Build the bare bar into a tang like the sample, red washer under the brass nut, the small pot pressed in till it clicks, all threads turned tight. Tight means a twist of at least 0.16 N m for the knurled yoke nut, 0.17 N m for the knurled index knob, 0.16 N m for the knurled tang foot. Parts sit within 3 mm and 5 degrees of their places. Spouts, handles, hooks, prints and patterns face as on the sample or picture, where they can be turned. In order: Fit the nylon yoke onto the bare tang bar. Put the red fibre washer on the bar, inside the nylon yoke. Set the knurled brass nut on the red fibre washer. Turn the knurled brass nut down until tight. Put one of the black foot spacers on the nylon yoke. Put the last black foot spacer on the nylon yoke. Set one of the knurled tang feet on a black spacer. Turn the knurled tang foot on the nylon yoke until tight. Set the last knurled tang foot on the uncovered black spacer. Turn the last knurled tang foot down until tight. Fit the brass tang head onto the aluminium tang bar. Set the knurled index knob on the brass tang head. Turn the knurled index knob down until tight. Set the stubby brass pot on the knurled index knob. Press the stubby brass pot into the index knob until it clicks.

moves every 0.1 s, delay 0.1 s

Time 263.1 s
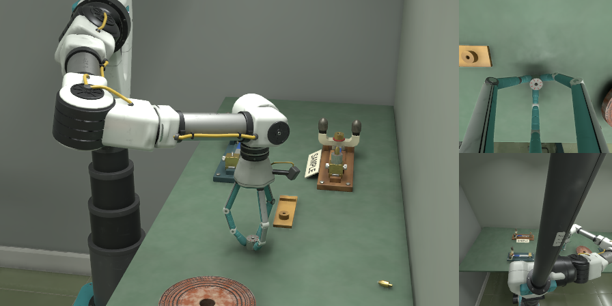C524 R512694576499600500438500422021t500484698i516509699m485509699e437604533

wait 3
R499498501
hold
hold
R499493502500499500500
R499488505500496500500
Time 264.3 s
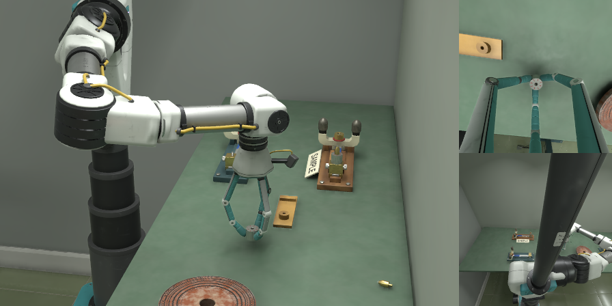C524 R512689581500600500453500412021t500484698i515509699m485508699e437604533

R491482568500434500500e534511509
R490484571500431500500e539514512
R490484572500430500500e545515516
R489485572500430500500
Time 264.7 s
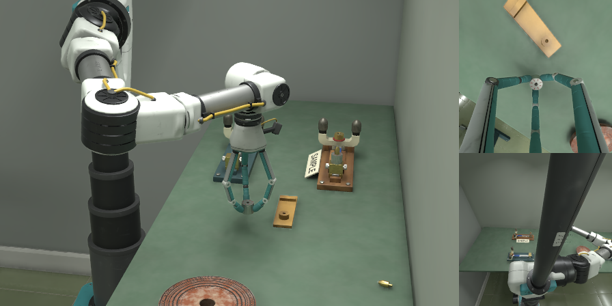C524 R509684602500600500521500402021t500484698i515509699m485509699e448607536

R490484573500429500500
R489485573500429501500
R490484573500429501500i480491493m521489491
R490484572500429500500
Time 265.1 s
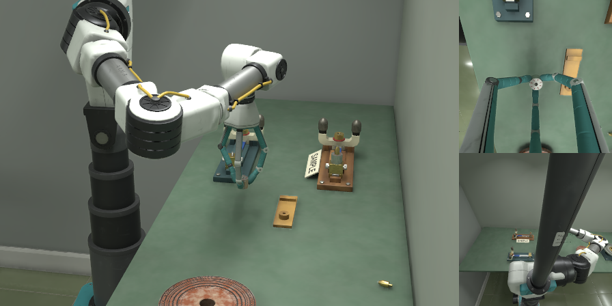C524 R505679625500600500584500446021t500484698i515509699m485509699e466613544

R490484572501429500500
R489484572501430500500
R489485572501430500500e556498556
R490488569500433500500e553489557
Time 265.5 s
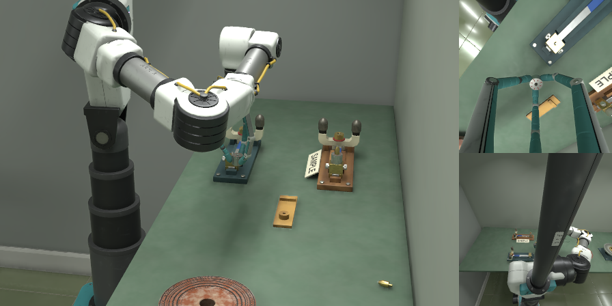C524 R502674650500600500595500530021t500484698i515509699m485509699e491616564

R491494560500442500500e543483548
R493501547500454500500e531485539
R495506529501471500500
R497508515501485500500
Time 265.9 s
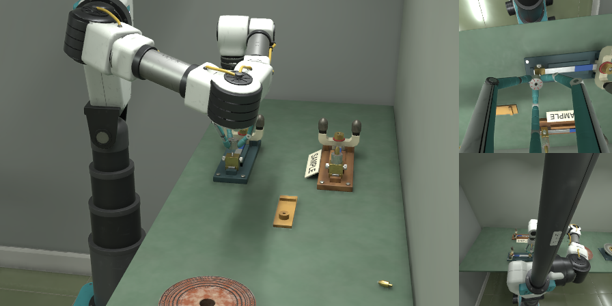C524 R500673666499600500567501574021t500484698i515509699m485509699e502612577

R498506505501494500500
hold
hold
hold
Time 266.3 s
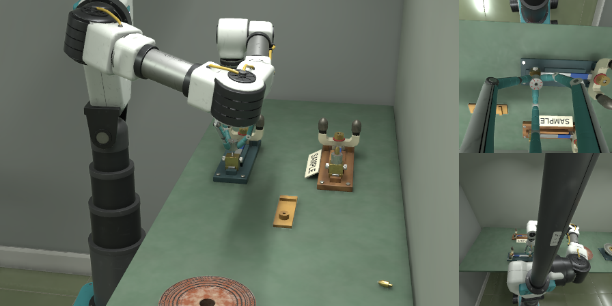C524 R499675668499600501560500580021t500484698i515509699m485509699e503612580

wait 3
R500499500
R501501499
R501502499
R500504500
R500504501
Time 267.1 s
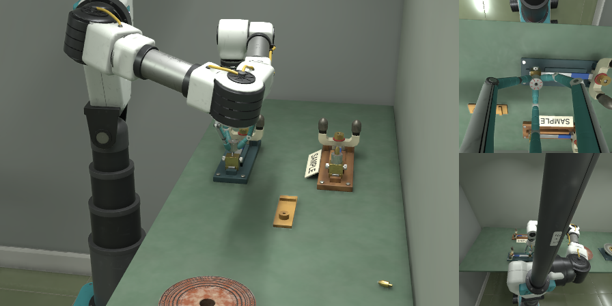C524 R500676667499600501560500580021t500484698i515509699m485509699e503613579

R500505501499500499500
R500505501t500512496
R499504501
R499503501500500500500
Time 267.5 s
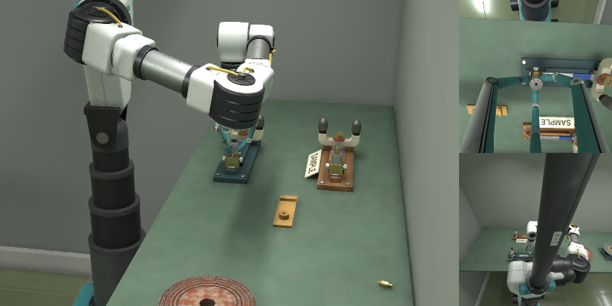C524 R500678667500600500560500580021t500484698i515509699m485509699e503613580

hold
hold
hold
R499499502500522500500
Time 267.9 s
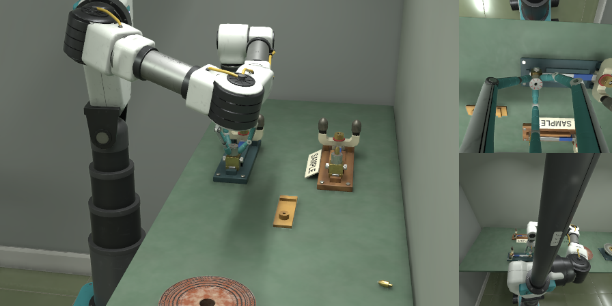C524 R500679667500600500560500580021t500484698i515509699m485509699e502614579

R499499502500544500500
R499499503500561500500
R499499503500568500500
R499500503500570500500
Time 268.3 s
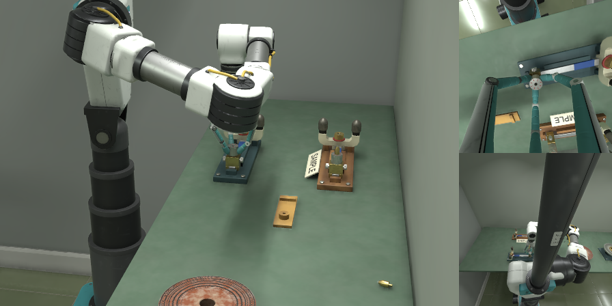C524 R500679668500600500589500546021t500484698i515509699m485509699e502617580

R499499502500571500500
R499500502500571500500e498502498
R499499502500571500500
R499499501500572500500e498500498
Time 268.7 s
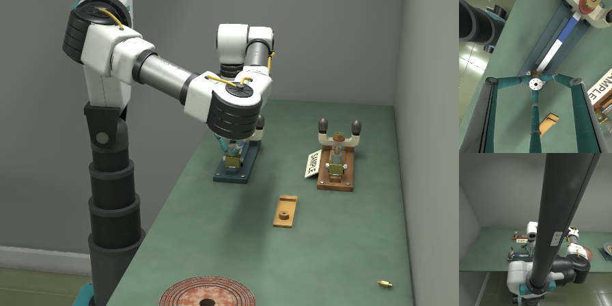C524 R500679668500600501596500470021t500484698i515509699m485508699e502618580

R499500501500572500500
R499500501500572500500e498500497
R499500501500571500500t500512497i480492492m522489491e499496497
R499500501500571500500
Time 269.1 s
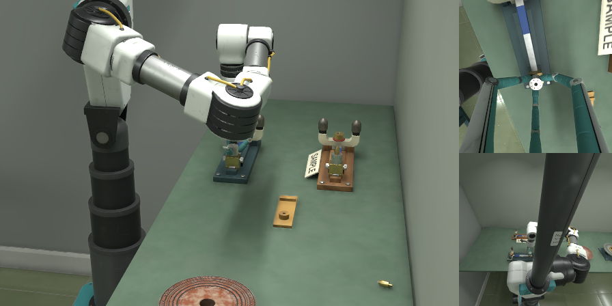C524 R500679668500600501555500416021t500484698i515509699m485509699e501620580

R499499501500571500500
R499500501500572500500e498502496
R499500501500572500500e500496497
R498500501500572500500
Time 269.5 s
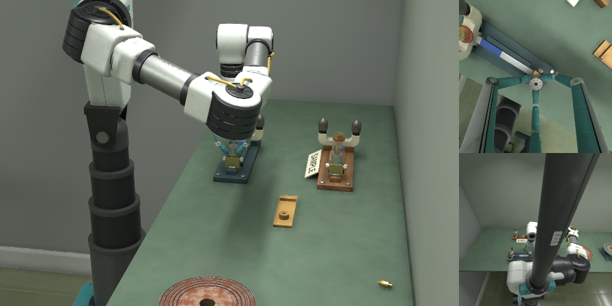C524 R500679668501600500480500402021t500484699i516509698m485509699e501620581

R498500501500571500500
R498500501500571500500e499498497
R499500501500571500500i479493492m521488491e500495497
R499500501500571501500
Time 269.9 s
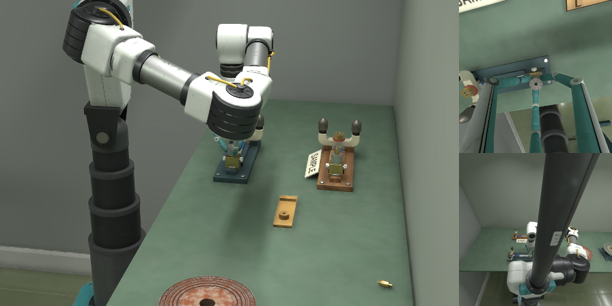C524 R500679668501600500417501445021t500484699i516508698m485509699e502619581

R499500501500571501500
R498500501500572500500e499499497
R498500502500572500500e499497497
R498500502500572500500
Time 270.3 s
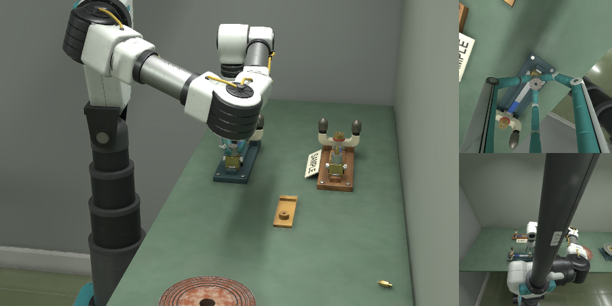C524 R500679668500600500402500520021t500484699i515509698m485508699e502619581

R499500502500571500500t500509497i484495495m516492494
R499500502500571500500t500503499i495498498m506497498
R499500502500564500500t500499500i501500500m500501500
R499500502500527500500t500499500i501501500m499501500
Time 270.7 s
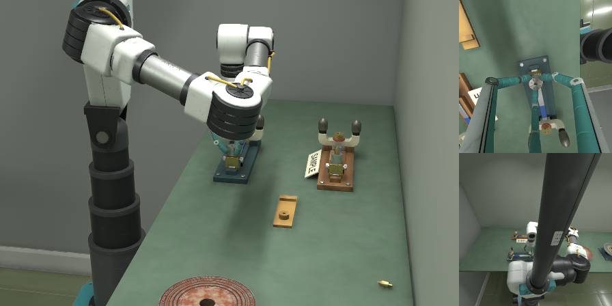C524 R500679668500600500445500583022t500483699i515508698m485508699e501620581

R499500502500483500500t500499500i501502500m498501500
R499500502500448500500t500499500i501502500m498501500
R499499501500432500500t500498500i502502500m498501500e502484494
R499498501500426500500i501500500
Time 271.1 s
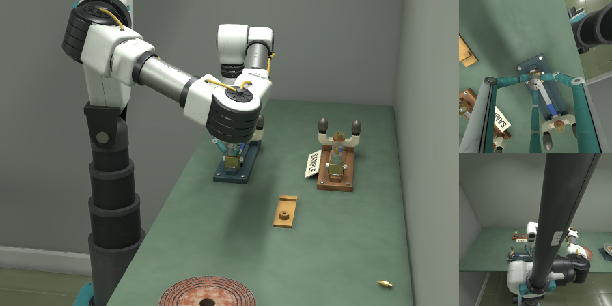C524 R500679668500600500441500581028t500480699i518510698m482510699e501620581

R499498501500425500500
R499499501500424500500t500499500i500500501m499501500
R499499501500424500500t500498500i501501501
R499499501500424500500
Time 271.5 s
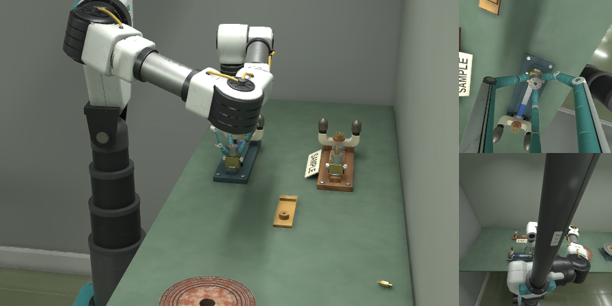C524 R500679668500600500402500522030t500479699i519510699m481510699e502616580

R499499501500424500500m499501500
R499499501500424500500i501501500
R499499501500424500500e501486495
R499498501500424500500
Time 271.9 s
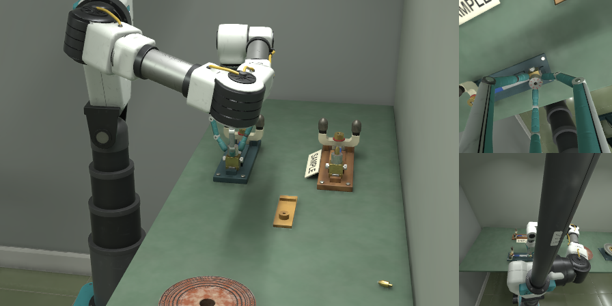C524 R500679668500600500418500443033t500477699i519511699m480511699e503613580

R499498501500424500500
R500498501500424500500
R499499501500424500500
R499499501500424500500
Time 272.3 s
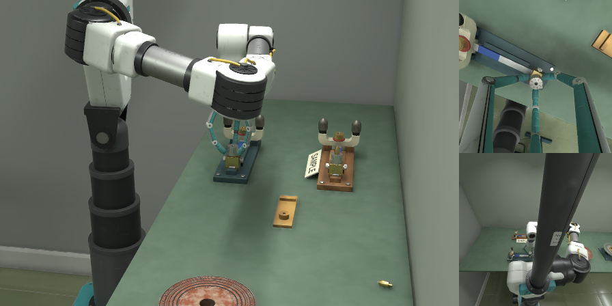C524 R500679668500600500488500401034t500477699i520512699m480511699e504608580

R499499501500424500500
R499499501500424500500
R499499501500424500500e499490495
R499499501500424500500
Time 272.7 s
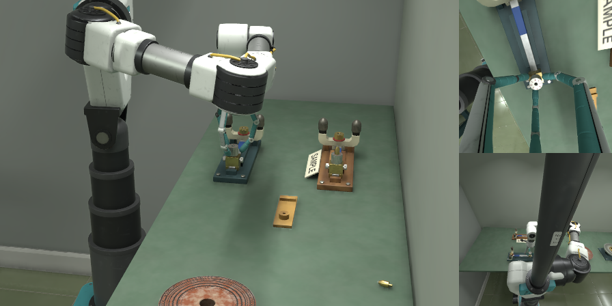C524 R500679668500600500565500424034t500477699i520512699m480511699e504606580

R500499501500424500500
R499499501500424500500
R499499501500424500500
R499498502500424500500
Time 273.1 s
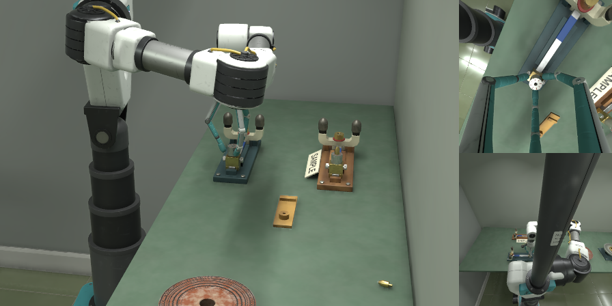C524 R500679668500600500600500498034t500477699i520512699m480511699e505603580

R499498501500424500500t500502500i498499500m502499500e500490498
R499498501500424500500t500504500i496498500m504498500
R499499501500428500500i496498500
R499499501500448500500t500504500i496498500m504498500
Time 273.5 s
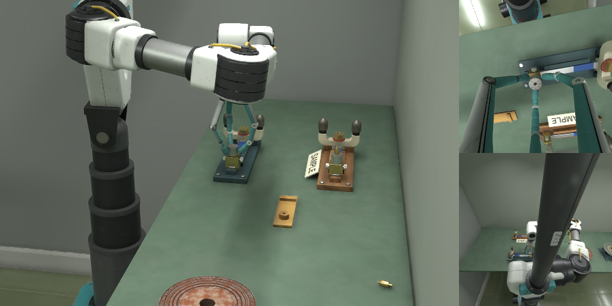C524 R500678668500600500569500572029t500479699i518511699m481511699e505600580

R499499501500470500500t500503499i496498499m504498499
Rt500508497i490494496m512494496
hold
Rt500509497i489493496m514494495
